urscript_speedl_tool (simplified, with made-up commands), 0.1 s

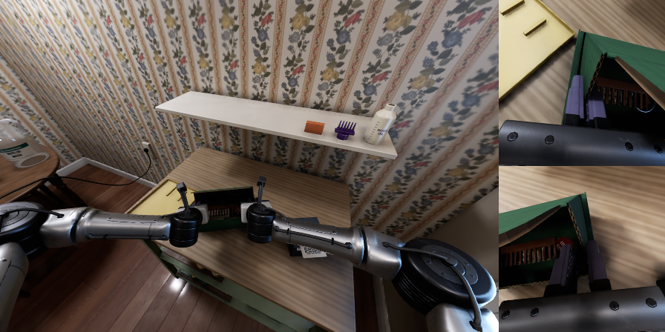R 14 500 368, -10 59 80, 99 2 10, 16. L -191 520 367, -11 59 80, 99 -2 16, 3. Base. Camera 635, 0 65 76, 100 0 0

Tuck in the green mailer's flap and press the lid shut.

right: speedl(in_tool([0.029, -0.057, -0.116, 0.06, -0.22, -0.01]), a=5)
right: rq_move(104)
left: speedl(in_tool([0.000, 0.000, 0.000, 0.00, 0.00, 0.00]), a=5)
left: rq_move(244)
set_base([0.000, 0.000, 0.00])
